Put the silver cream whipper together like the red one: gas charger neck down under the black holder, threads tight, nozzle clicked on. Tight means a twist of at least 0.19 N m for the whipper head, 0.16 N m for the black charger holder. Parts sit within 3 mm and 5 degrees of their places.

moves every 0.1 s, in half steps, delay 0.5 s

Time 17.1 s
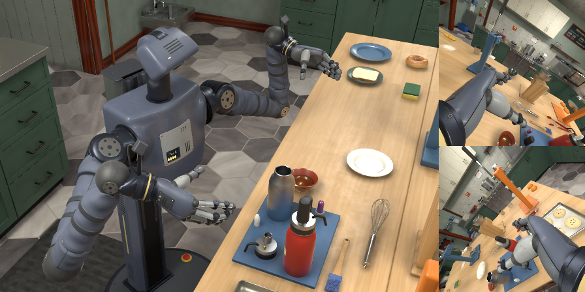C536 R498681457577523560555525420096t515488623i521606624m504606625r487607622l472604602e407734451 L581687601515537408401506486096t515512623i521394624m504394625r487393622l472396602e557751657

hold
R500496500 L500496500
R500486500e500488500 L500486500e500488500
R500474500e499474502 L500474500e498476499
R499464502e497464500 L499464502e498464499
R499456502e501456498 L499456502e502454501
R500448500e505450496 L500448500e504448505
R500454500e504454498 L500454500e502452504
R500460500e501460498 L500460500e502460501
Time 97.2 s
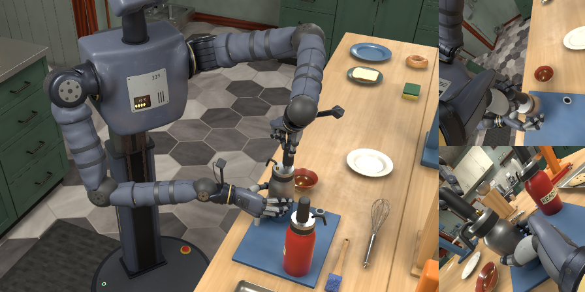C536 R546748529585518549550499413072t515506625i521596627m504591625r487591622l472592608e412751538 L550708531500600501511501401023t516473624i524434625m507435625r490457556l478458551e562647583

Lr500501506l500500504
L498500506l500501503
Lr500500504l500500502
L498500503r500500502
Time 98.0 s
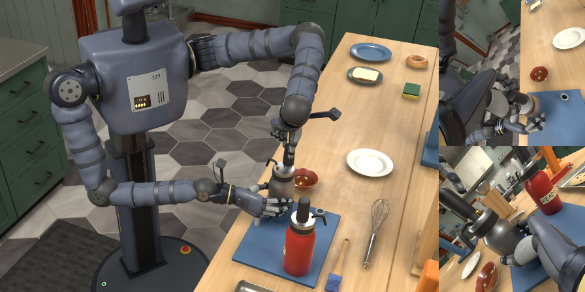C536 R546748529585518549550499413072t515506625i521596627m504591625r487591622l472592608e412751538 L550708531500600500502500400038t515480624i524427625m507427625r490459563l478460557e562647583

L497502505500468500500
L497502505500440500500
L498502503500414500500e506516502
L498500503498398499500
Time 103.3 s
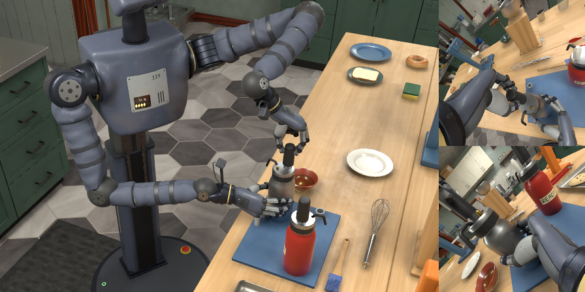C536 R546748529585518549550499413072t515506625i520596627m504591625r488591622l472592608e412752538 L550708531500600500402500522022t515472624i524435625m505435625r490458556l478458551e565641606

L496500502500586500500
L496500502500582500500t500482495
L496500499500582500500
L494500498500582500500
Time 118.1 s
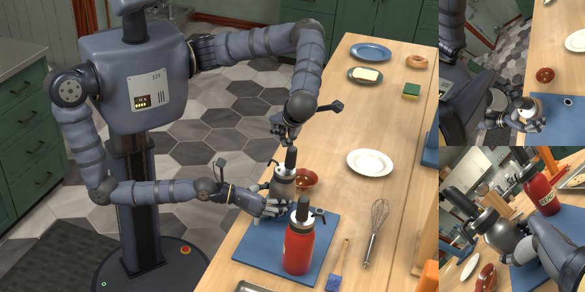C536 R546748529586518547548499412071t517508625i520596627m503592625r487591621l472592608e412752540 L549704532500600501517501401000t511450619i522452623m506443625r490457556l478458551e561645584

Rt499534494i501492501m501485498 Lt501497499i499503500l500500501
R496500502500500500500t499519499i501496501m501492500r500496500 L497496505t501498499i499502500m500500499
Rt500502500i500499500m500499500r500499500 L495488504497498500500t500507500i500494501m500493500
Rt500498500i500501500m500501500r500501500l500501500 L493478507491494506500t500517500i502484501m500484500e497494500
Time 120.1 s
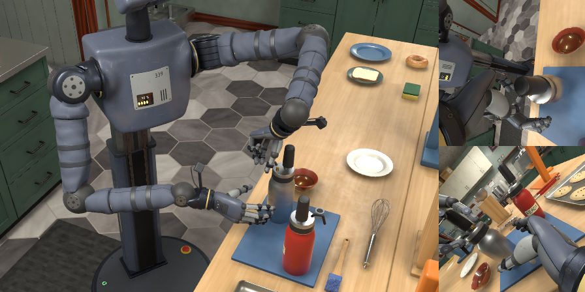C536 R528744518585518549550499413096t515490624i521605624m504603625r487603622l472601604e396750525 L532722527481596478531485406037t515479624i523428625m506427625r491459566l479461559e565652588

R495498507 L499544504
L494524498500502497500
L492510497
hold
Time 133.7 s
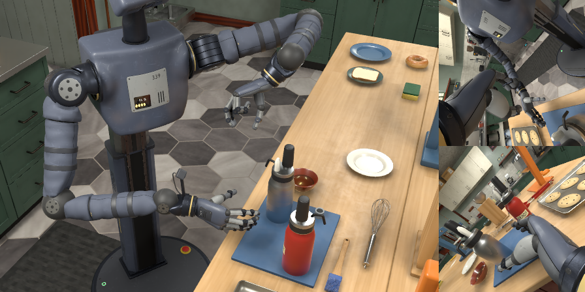C536 R519742512584517551552500415096t515491624i521602626m504603625r487603621l472601604e385745518 L518692539489589456597500476045t515483624i524424625m506423626r490460566l479461559e569655628

R498502503
hold
hold
hold
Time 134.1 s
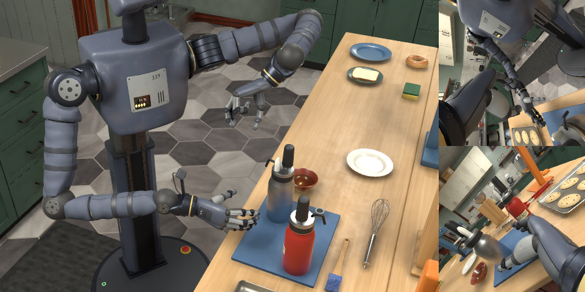C536 R519742512584517551552500415096t515491624i521602626m504603625r487603621l472601604e385746518 L518692539489589456597500476045t515483624i524424625m506423626r490460566l479461559e569655628

hold
hold
hold
hold
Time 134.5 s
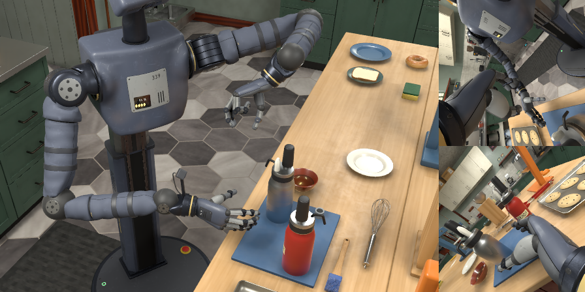C536 R519742512584517551552500415096t515491624i521602626m504603625r487603621l472601604e385746518 L518692539489589456597500476045t515483624i524424625m506423626r490460566l479461559e569655628

done
